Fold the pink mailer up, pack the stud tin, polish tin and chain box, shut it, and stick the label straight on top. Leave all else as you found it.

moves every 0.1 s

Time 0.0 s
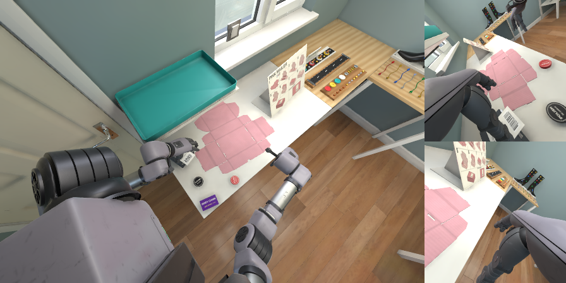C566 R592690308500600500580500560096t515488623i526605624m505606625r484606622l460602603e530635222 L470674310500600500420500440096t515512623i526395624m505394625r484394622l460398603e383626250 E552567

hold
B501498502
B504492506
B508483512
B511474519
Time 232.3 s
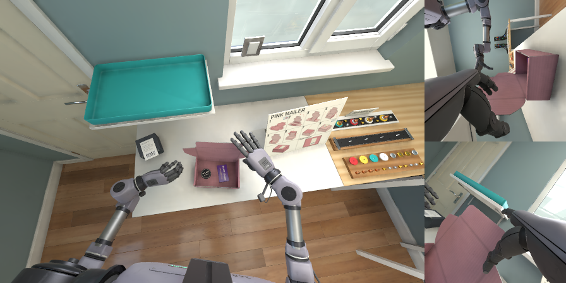C569 R530650294462577551454436562096t513508626i530643597m505653602r480645597l455624583e569647180 L453672287544541580411533532070t515496624i524411626m505411625r485410622l463411609e398635185 E507569

Rt499495501 L503502505514509506500
Rt499495500 L502502505513509506500
Rt500499499 L502502505513509506500
Rt501505499 L503502506514509506500
Rt500503500 L504502508514509506500
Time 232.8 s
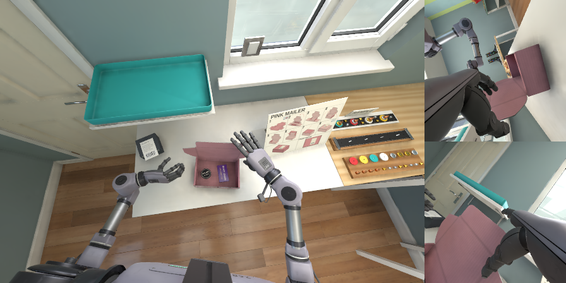C569 R530650294462577551454436562096t512504626i530643597m505653602r480645597l455624583e569647180 L455673290554525580416512553070t515496624i524411626m505411625r485410622l463411609e400638191 E507569

Rt499495500 L505502510512508506500
Rt499495500 L507501514508506504500
Rt500497500 L508500517505504502500
Rt501505500 L505500511
L501500503
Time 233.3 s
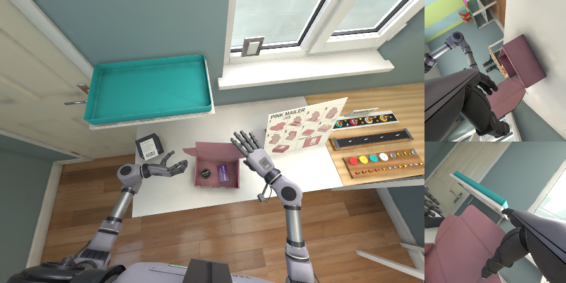C568 R530650294462577551454436562096t512503626i530643597m505653602r480645597l455624583e569647180 L459673297561517577422498562070t515496624i524411626m505411625r485410622l463411609e403642200 E507569

Rt501504500
Rt499496500
R499500501500499500500t499495500
R496503506500498500500t499497499
R493506513501498500500t501505500
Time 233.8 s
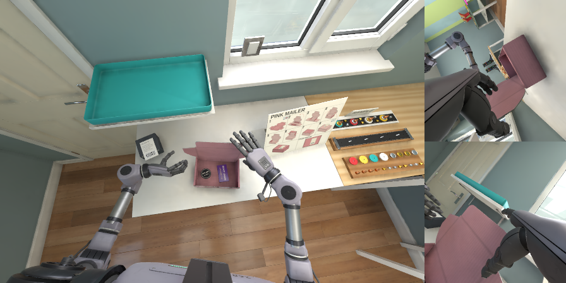C569 R529651295461577551453436561096t511502626i530643597m505653602r480645597l455624583e568648181 L459673296561518577422499562070t515496624i524411626m505411625r485410622l463411609e403642200 E507569

R489509519501497500500t501505500
R486512520500496500500t500498500
R489515513499496500500
R493516503
R497512493500499500500t500502500
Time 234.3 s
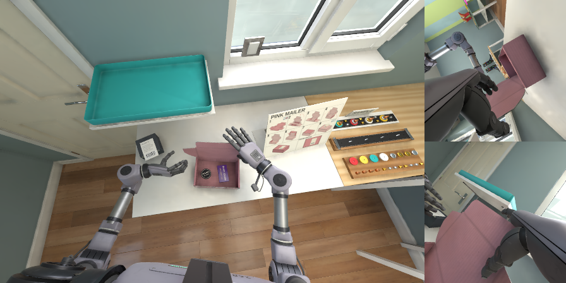C568 R524658302458577548450436558096t511501626i530643597m505653602r480645597l455624583e558651189 L459673296561518577421499562070t515496624i524411626m505411625r485410622l463411609e403642200 E507569

R498506487t501504500
R499504485
R500504485t500499500
R500504485t499496500
R499506484i500499501r500502497
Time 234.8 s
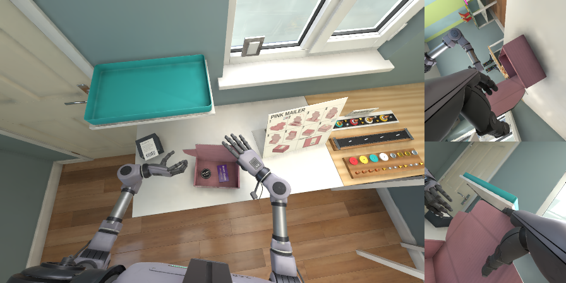C569 R523660295458577549450436558096t512503626i530644596m505653602r480646597l455624583e557649181 L458673296561518577422499562070t515496624i524411626m505411625r485410622l463411609e403642200 E507569

R499508482t500501500i500498502r500503495
R499509480t501506500i500497504r500503495
R499510480t501505500i499495507r500499501
R499512481t500499500i499493509m500500501r501494507 L500500500
R499515481t499495500i499490512m500497504r501492510
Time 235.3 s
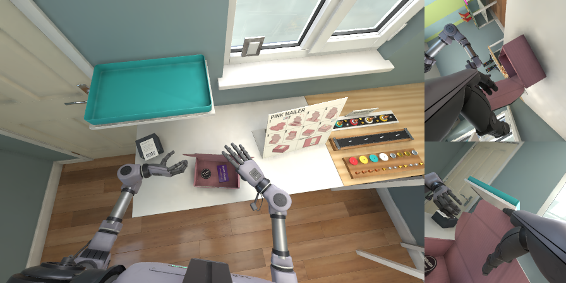C568 R523663285457576550450435557096t512506626i531647593m505655600r479648593l455624583e556646171 L458673296561518577422499562070t515496624i524411626m505411625r485410622l463411609e403642200 E507569

R499519481i499492510m500496506r501494508
R498528482t500501500i499494507m500493508
R498534484t501505500i500497504m500494507r500496505
R499528485i500502497m500496504r500497504
R499521485t500499500i501504495m500501498r500500501
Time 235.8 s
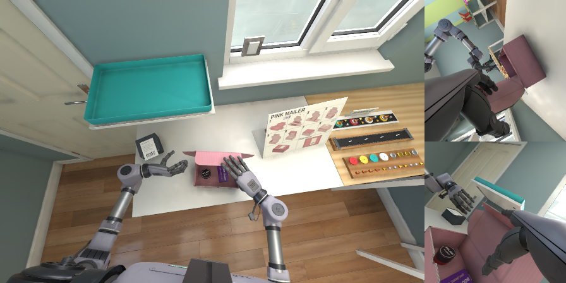C569 R522673276457576549450435557096t512505626i530643598m505649607r480642601l455624583e552643162 L458673296561518577422499562070t515496624i524411626m505411625r485410622l463411609e403642200 E507569

R499514483t499495499i501504494m500504494r500503497
R499510483t499495500m500505494r499504494l500502497
R501510488496500498500t500499500i500501498m500505494r500504495l499503495
R502513494495500497500t500502500m500502498r500504494
R501514501496500497500t501508500i500502498m500500501r500504494l499503495
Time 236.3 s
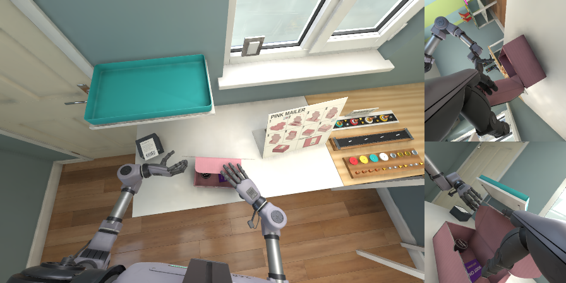C569 R523680268460579547448438559096t512503626i530644596m505655600r480648594l455627579e551640157 L458673296561518577422499562070t515496624i524411626m505411625r485410622l463411609e403642200 E507569

R500513504t502512499m500499502r500504494
R500512504t502512499i500501498m500497503r500504494l500501499
R500510503t501506499i500498502m500496505r500504494l501497505
R500507502t499495500i500497503m500494507r500501498l502493511
R500502500498500500500t499495502m500490511r500498504
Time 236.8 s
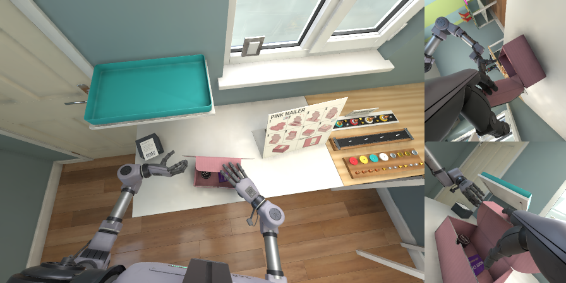C569 R523683270461579547447439559096t513513626i530644595m505656599r479653586l454629575e550642160 L458673296561518577422499562070t515496624i524411626m505411625r485410622l463411609e403642200 E507569

R498491498500500502500t499495501r501496506l502493511
R498481498501500503500t500495500m500492508r500496506l502492510
R499477507501500503500t500499498m500497503r501495506l502492510
R501478516t501505498m500502498r501496505l501495506
R503478518t500502499m500507491l501496504
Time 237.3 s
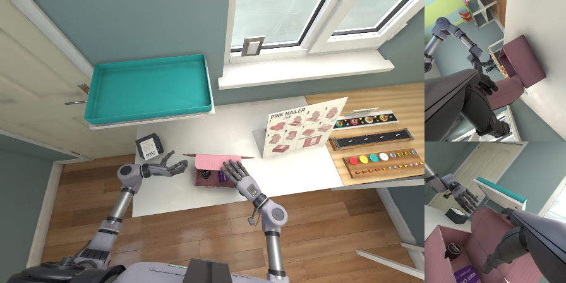C569 R522674273458576549450435557096t513508626i530643597m505648607r480645597l456620589e552642160 L458673296561518577422499562070t515496624i524411626m505411625r485410622l463411609e403642200 E507569

R505476514t499495500m500507492l499502497
R509474508t499495501m500503497
R510476503t499495501l499505494
R506485501t499496499l500502498
R502495500t500501499m500499501
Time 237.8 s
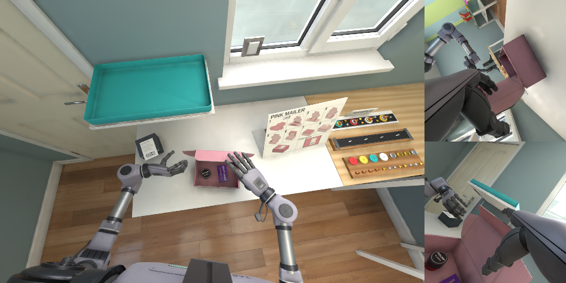C569 R526662277458577548450436558096t512504627i530643597m505654601r480645597l456623584e561643163 L459673296561518577422499562070t515496624i524411626m505411625r485410622l463411609e403642200 E507569

Rt501505499
Rt501500500
R502499501t503488499i498481517m500473519r503472521l502490511 L503500499500499500500
R509495503501502502500t503490499i494450529m500448524r505456524l505476520 L511501497501495500500
R519490505503504503500t502497498m500450518r504458519l506475519 L517501494502492500500
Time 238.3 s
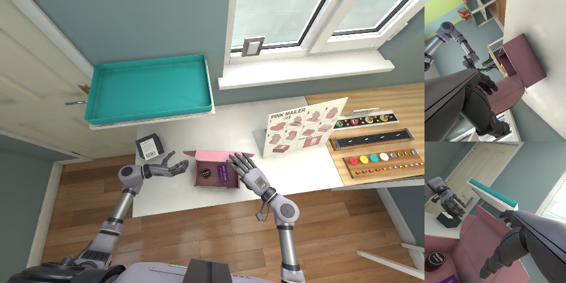C568 R528661278457576549451435558096t514498626i528623614m505627620r483620616l458613595e564642163 L460673296558517579420498559070t515496624i524411626m505411625r485410622l463411609e405643198 E507569

R530485506504506504500t501505499i497469512m500467505r502474506l504481512 L513500495
R535482508505506506500i499493502r501487501
R536482510507506505500t500504499r500495500l501495502
R533485509509505502500t500501498i500502500m500495500r500495500
R524493505512500497500t500498499m500495500l501497501
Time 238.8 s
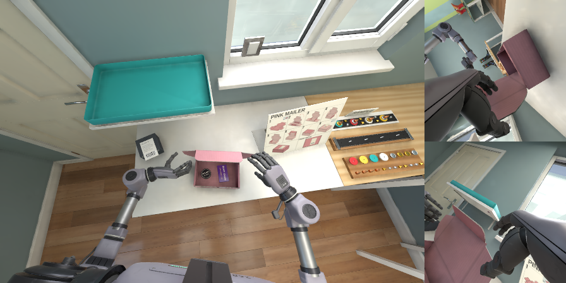C568 R545652282457566561462425554076t515504625i525596625m505593625r485593622l462592608e579638162 L463673295555516582417497556070t515496624i524411626m505411625r485410622l463411609e408643195 E507569

R514501503513496491500i500497500m500499500r500497500l501497501
R507506503513494489500t500509500i499492500m500498500
R504507502513493489500t500501500i500499500
R502508501513493488500i500498500
R501509500512493488500t499500500i500498500
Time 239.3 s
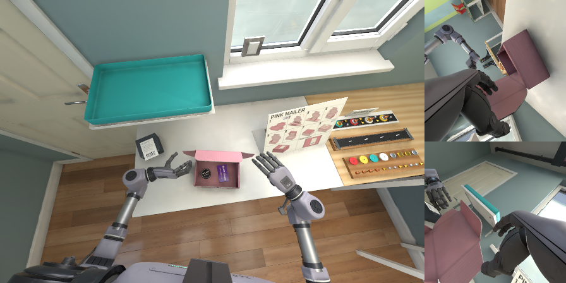C569 R550653284461558571445423532069t515507625i525592625m505590625r485590622l463589609e581638166 L463673295555516582417497556070t515496624i524411626m505411625r485410622l463411609e408643195 E507569

R501509500512493488500t500499500
R501509501512492488500
R501509502512492488500
R500510502512493488500
R500510502512493488500
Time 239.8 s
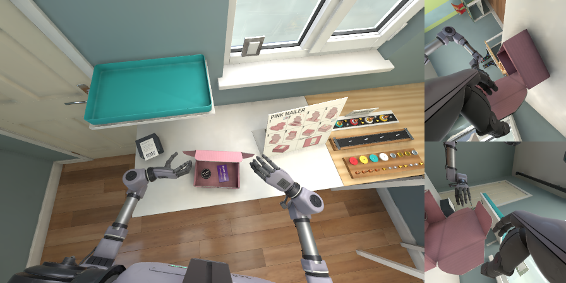C569 R551659285463548579424435503070t515505625i524589625m505589625r485590622l463589609e582640171 L463673295555516582417497556070t515496624i524411626m505411625r485410622l463411609e408643195 E507569

R500510502512493489500
R500510504512493489500
R499510504512494488500
R498510504512494488500
R498511504512494489500
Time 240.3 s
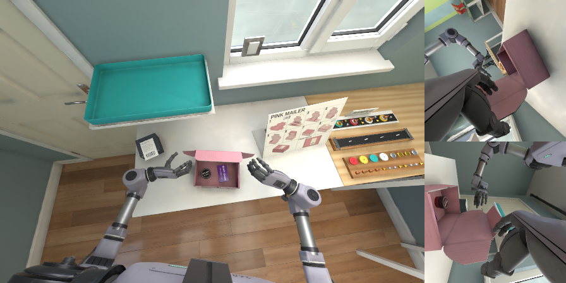C569 R550664286462537585413456480070t515505625i524589625m505589625r485590622l463589609e582642176 L463673295555516582417497556070t515496624i524411626m505411625r485410622l463411609e408643195 E507569

R498511505513493489500
R498512504513493488500
R498511505513494488500
R498511505512494488500
R498511505512493488500
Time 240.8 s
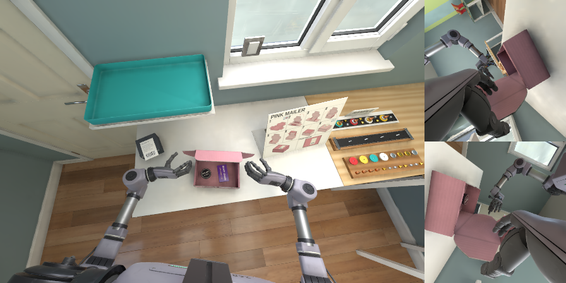C569 R549669289458524588409483461070t515505625i524589625m505589625r485590622l463589609e580645183 L463673295555516582417497556070t515496624i524411626m505411625r485410622l463411609e408643195 E507569

R499510505512494489500
R499508504510495491500
R499507502507496494500
R500504501503498497500
hold
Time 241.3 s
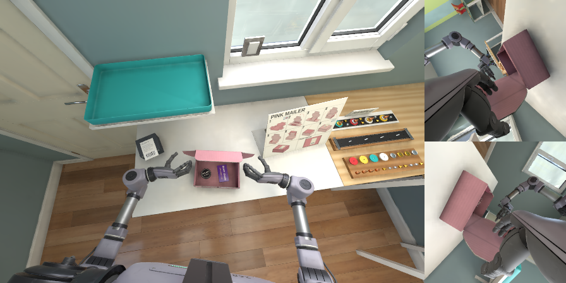C569 R548673291453516587412503452070t515505625i524589625m505589625r485590622l463589609e580646187 L463673295555516582417497556070t515496624i524411626m505411625r485410622l463411609e408643195 E507569

hold
R497500505 L503501504
R494500510500500500500 L507501509
R492501515 L510501514
R490502517 L512501515501499500500
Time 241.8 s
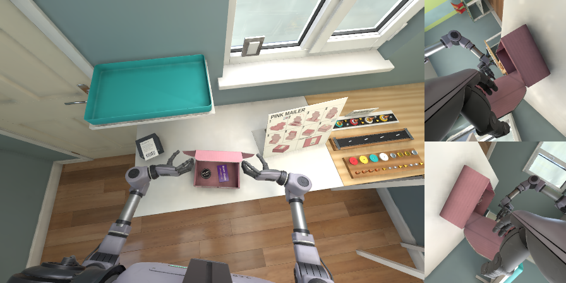C569 R546673295453516587412503452070t515505625i524589625m505589625r485590622l463589609e577647190 L466673299555516582417497556070t515496624i524411626m505411625r485410622l463411609e411645198 E507569

R486501516 L516501514
R482500513 L520500512
R483500509 L518500508
R486500505 L514500504
R490500502 L510500501
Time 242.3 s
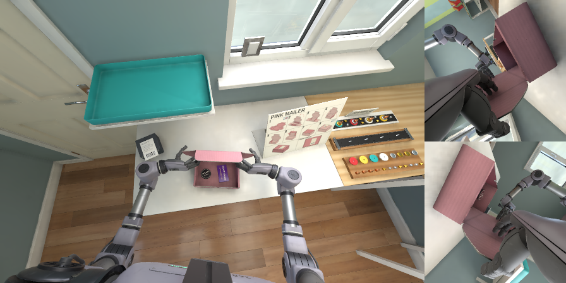C568 R538674301454516587412503453071t515503624i524589625m505589625r485590622l463589609e570650196 L475674304554515583416497555071t515497624i524411626m505411625r485410622l463411609e420649202 E507569

R492501500 L508501499
R492501498501500500500 L508501497t500497501
R491502494t499506500 L507502494t500496501
R490503490 L507502489
R490503486t499507501 L509503485t500493501
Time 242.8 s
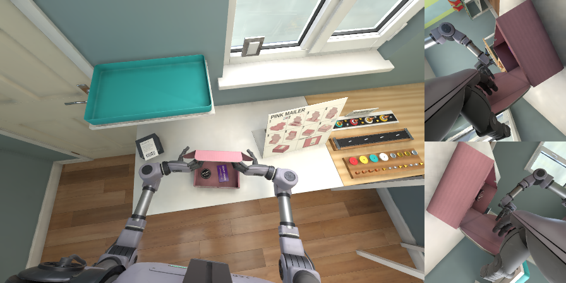C568 R534674299453516587412503452072t514503624i524589625m505589625r485590622l463589609e568650194 L478674302554515583417497555074t514500624i524411626m505411625r485410622l463411609e422649200 E507569

R488504484t501505501 L511504482t501493501
R487505483 L511504482t501493501
R488503486t502504501 L510504485t502495501
R491502490 L508502489
R495501495 L505501495
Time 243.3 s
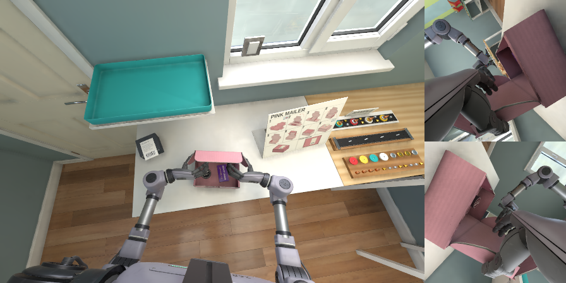C569 R528676292454516587412503453069t515506625i524589625m505589625r485590622l463589609e563650186 L483676293554516583417497555068t515494625i524411626m505411625r485410622l463411609e427648193 E507569

R498501498t501502500
Rt501502500 Lt501498500
hold
R501500500t501500500i500498500m500498500r500498500l501496501 L499500500t500501500m500502501r500501500l501504501
R505500504i499495500m500495500r500495500l502493501 L495500504t500502500i500504500m500505501r500505500l501507501
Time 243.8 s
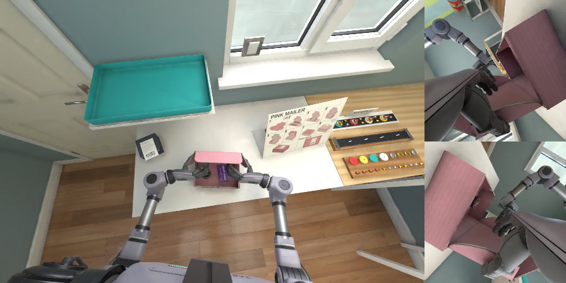C569 R529676291454516587412503453069t515504625i524588625m505588625r485589622l464587609e563650186 L483676293554515583417497555069t515496625i524411626m505412626r485411622l464413609e427648192 E507569

R511499508t500499500m500495500r501492500 L490499509i499507500m500505500r501508500l501506500
R518497510i500495500m500495500r500495500l501496500 L483497512t500502500i499509500m500505500r500504500l501504500
R524496509499500500500i500495500m500495500r500495500l501497500 L477496511499500500500t500502500i500504500m500505500r500505500l501503500
R526496495497501502500i500495500m500495500r500497500 L474495497497499498500i500499500m500501500r500504500
R524494483495503505500t500509500m500499500r500497500 L474495485494497496500t500491500i500503499m500502499
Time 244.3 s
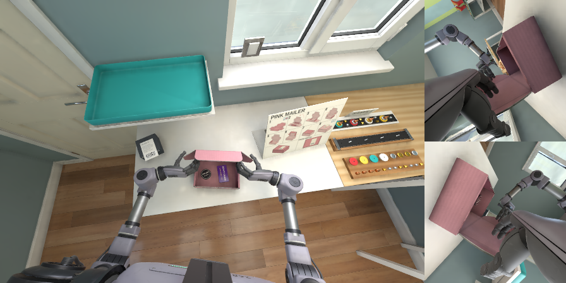C568 R540674293454517587412500453062t515504625i524580625m505580625r486581622l465580610e572649188 L472674296554517583416501555065t515498625i524418626m505418626r486420622l465420610e417647195 E507569

R518493482491506507500t501523499i499491499m500496499 L480494483490494494500t501477499i499510499m500504499
R511491491488507509500t500501500i500499500m500499500 L488491492487493492500t500500499i500502500m500502500
R508490499487507511500t500497500 L493489500486493490500t500505499
R506490500487507511500t499495500 L494490501487493490500t499506499
R506491500487507511500t500503499 L494491500486492491500t500496500i500499500
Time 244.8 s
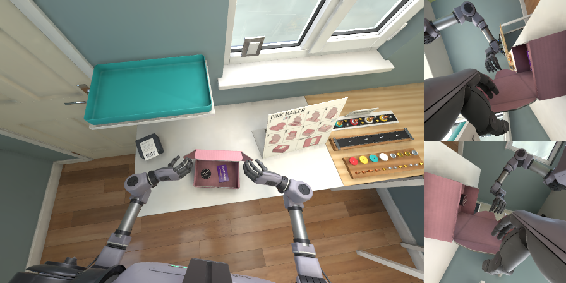C568 R546670289460530587409474468053t515511625i523579625m505579625r486580622l465580610e577646181 L466670293547530583412526540056t515492624i523421626m505420625r486421622l465420610e411643189 E507569

R506490500487508511500t500504500 L495490500486492491500t500493500
R505490501487508510500t500502500 L495490501486493490500t501486499i500506499m500503499
R505490501487507510500 L495491502486493490500t500498500i500500499m500501500
R505491502487507511500 L495491503487492490500t500501500i500499500m500499500
R505492503488508511500 L496492503487492490500
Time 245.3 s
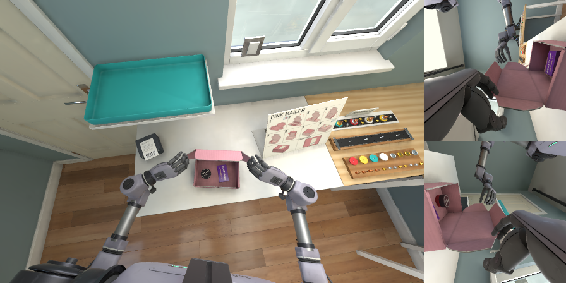C569 R549665290465544583414450490050t515514624i523579625m505579625r486580622l465580610e579644178 L463665293542544579415551517049t515485624i523421625m505421625r486421622l465420610e409641186 E507569

R504494503488508512500 L496493503487492490500m500499500
R503495504488508511500 L497495504488492490500
R503495506489509511500 L498496506488491490500
R503496506490509511500 L498496507488491490500
R502498507489509512500 L498497507488491489500
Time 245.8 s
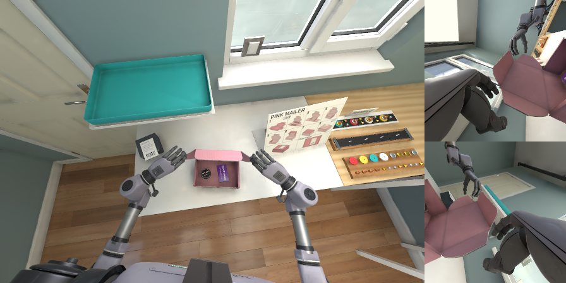C569 R551663292467554577428433516050t515514624i523579625m505579625r486580622l465580610e578644176 L461663296540555574427567490050t515486624i523421625m505420625r486421622l465420610e410641184 E507569

R501498508489509512500 L499498508488491489500
R501498508490510511500 L499499508489490490500
R501499508490510512500 L499499509489490489500
R501500508490510512500 L500499509489490489500
R502500509490510512500 L500499510489490489500
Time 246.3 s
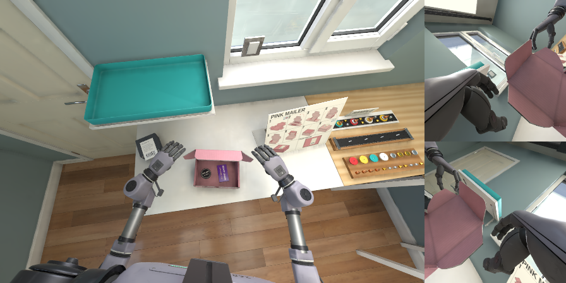C569 R552663297468562571449425542050t515514624i523579625m505579625r486580622l465580610e574645176 L461662301539562568446575462050t515486624i523421625m505420625r486421622l465420610e416642183 E507569

R501500509490510511500 L500500509489490490500
R500500510490510511500 L501501509489490490500
R497501511490510512500 L503502510489490489500
R495503511491509511500 L506503510490491490500
R491505508494505507500 L509504507494495494500
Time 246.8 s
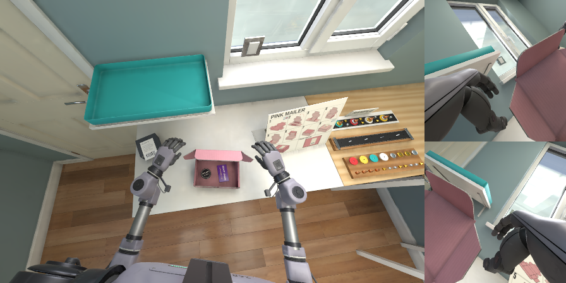C569 R550664302466567565475426563050t515514624i523579625m505579625r486580622l465580610e569647178 L463664306540568562469574440050t515486624i523421625m505420625r486421622l465420610e422645184 E507569

R489506505 L512505504
R492504502 L508504502499500499500
hold
R500500500500500500500 L500500500500500500500
hold
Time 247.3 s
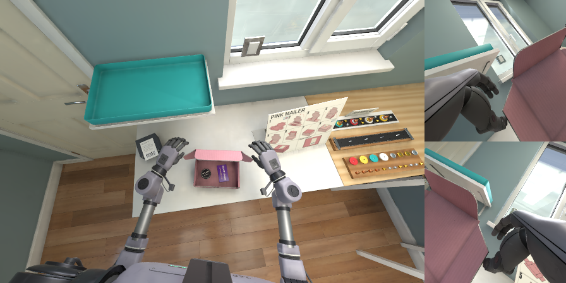C569 R547665303465568565476427564050t515514624i523579625m505579625r486580622l465580610e565648179 L465665306540568562471573439050t515486624i523421625m505420625r486421622l465420610e426646185 E507569

hold
hold
R496500503498500500500 L504500501498500500500
R493500504497500500500 L508500502496500500500
R490499499497499501500 L510500497497500500500
R487500492497498501500 L512501489497501499500
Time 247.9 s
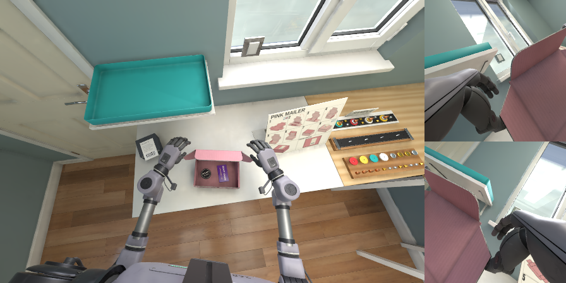C568 R545665304465570562476429566050t515514624i523579625m505579625r486580622l465580610e564648180 L468665306540570559470571436050t515486624i523421625m505420625r486421622l465420610e427646186 E507569

R484502486494497502500 L515502484494503498500
R481502486491496503500 L517501485490505497500t500500501
R483500492488495503500 L516500491487506498500
R487500497485494502500 L513499497484507500500
R488500500484492501500t502501500 L512500499483507500500t502498500
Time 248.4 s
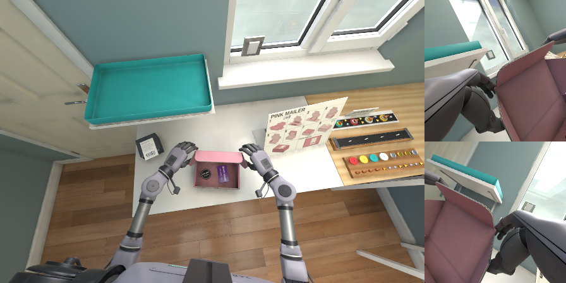C569 R536666298458579545472441576051t513513624i523579625m505579625r486580622l465580610e567648180 L477666300546579540465558426052t512488625i523421625m505420625r486421622l465420610e421646188 E507569

R488502498485492502500 L511503497485507499500t503497500
R490503490494494502500t504502500 L509504489495506498500t504496500
R493504483504496502500t504503500 L505504482506504498500t504497500
R495506478511497501500t505503500 L502506476513502498500t505497500
R497506477516499501500 L501506477517501498500t504497500
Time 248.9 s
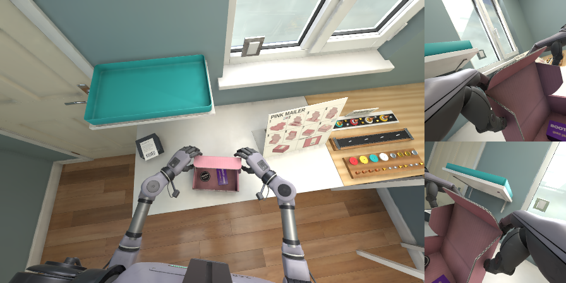C568 R531668291452580537464444575050t514514624i523579625m505579625r486580622l465580610e566648178 L480668292551579534459557429050t514486625i523421625m505420625r486421622l465420610e424645184 E507569

R499506478518500501500t504502500 L499507478518500498500
R499509478518501500500 L498509478518499498500t503498500
R499512478519501500500 L499512478518499499500
R499513479519501500500 L499514479518499500500
R500516480519501499500 L499516481519498500500
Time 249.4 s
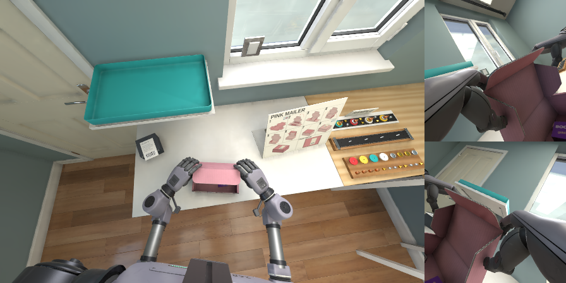C569 R530672280452563561464422552048t516516624i523579625m505579625r486580622l465580610e553644165 L480672282553562558460578452049t516485624i523420625m505420625r486421622l465420610e440639169 E507569

R500518481518502498500 L499519482518498500500
R500521484516503498500t501499501 L499522485515497501500t501500500
R500523486513503497500 L498523487513496503500
R501520490510502493500 L499520490510498507500
R501517493508500490500t501499500 L499516493509501510500
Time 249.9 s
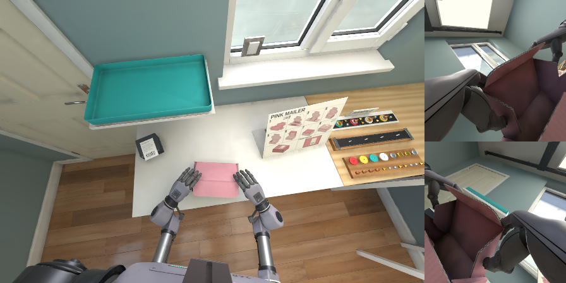C569 R531681273457546578460413529049t516515625i523579625m505579625r486580622l465580610e547643163 L479681275548546575458587474050t516485624i523420625m505420625r486421622l465420610e445639168 E507569

R502511496508497488500t500499500 L498511496509504512500
R504506497508494486500t499499499 L497507498509506512500t500501500
R504504498509493486500t498500500 L497504499510507512500
R504504498509493486500 L496504498510507513500t499500500i500503500
R504505497509493487500t499500500 L496506497509507513500i500504500
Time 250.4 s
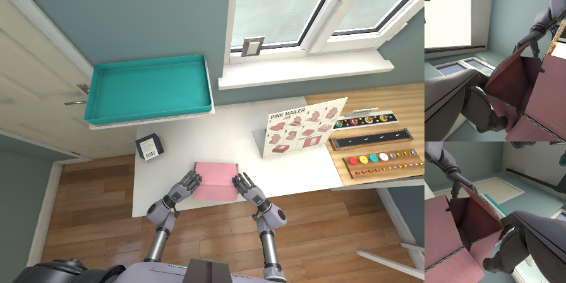C568 R532685271460543581437423510051t515514625i524581625m505579625r486580622l465580610e553644165 L478684273546543578437577495051t516486624i524419625m505420625r486421622l465420610e438640171 E507569

R504508496507494489500i500498500 L496508496508506511500
R502511495504496493500i500498500 L498511495505504506500
R500512495 L499512495502501502500i500505500
R500502499i500497500 L500503499
R501490504 L499491504
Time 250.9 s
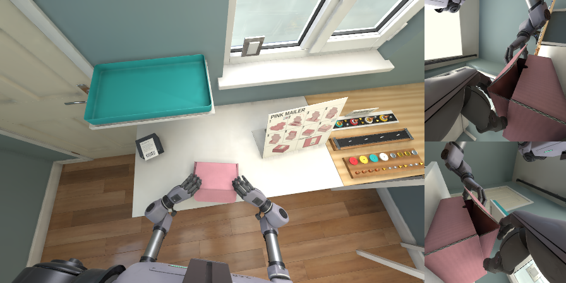C569 R533688270460541582429430501050t515514624i523579626m505579625r486580622l465580610e556645167 L477689272546541579429571505050t515486624i523421626m505420625r486421622l465420610e435641172 E507569

R504478512i500499500 L497480511
R509469518i500501500 L493473516
R519463518499500501500 L485466519i500501500
R526462512496501502500 L479465520499501501500i500499500
R521471502491501505500 L486475520494504503500i500497500
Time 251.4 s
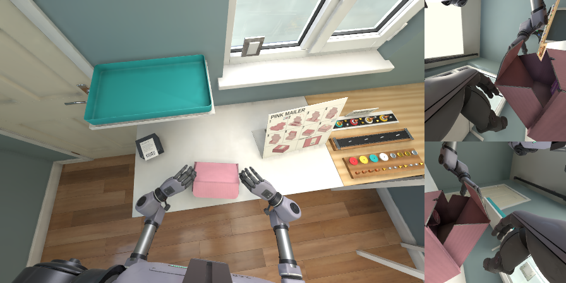C568 R541672277460544580430429503050t515514624i523579626m505579625r486580622l465580610e566643166 L471674280546542578429570504049t515486624i523424626m505420625r486421622l465420610e426640173 E507569

R512481493487501507500 L497486522490507505500
R506487489484502508500 L505495522488508506500
R503490488484502508500 L509501519487508506500
R503491488484501509500 L511504518486508506500
R503492488484501509500 L511504519486508506500
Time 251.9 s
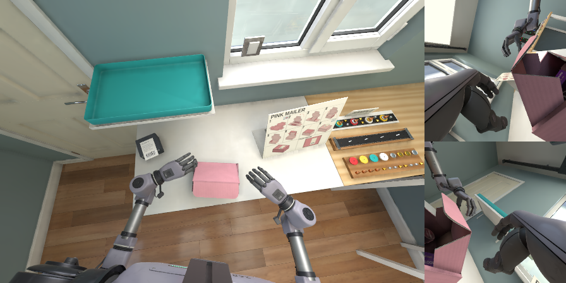C569 R544665271453559566441424526050t515514624i523579626m505579625r486580622l465580610e576637159 L473672290551563558422562500050t515486624i523421626m505420625r486421622l465420610e416645189 E507569

R503492489484501508500 L511504520487509506500
R502492488484501508500 L512504519486509506500
R502492488484501508500 L512504519486508506500
R502493488484501508500 L512504519486508506500
R503493488484501508500 L512504519486509506500
